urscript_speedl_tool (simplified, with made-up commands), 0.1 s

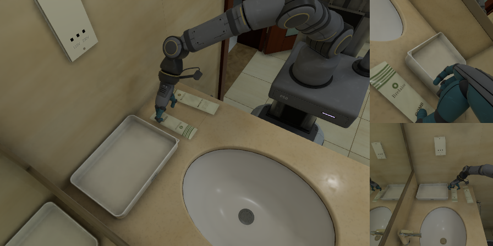R -99 646 487, 0 100 1, -54 1 -84, 34, tips 13 7 92, 13 71 93, 5 37 62. Camera 698, -5 82 57, 100 6 0

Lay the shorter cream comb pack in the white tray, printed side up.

speedl(in_tool([0.000, 0.000, 0.000, 0.00, 0.00, 0.00]), a=5)
rq_move(147)
set_thumb([0.000, 0.000, 0.000])
set_index([0.000, 0.000, 0.000])
set_middle([0.000, 0.000, 0.000])
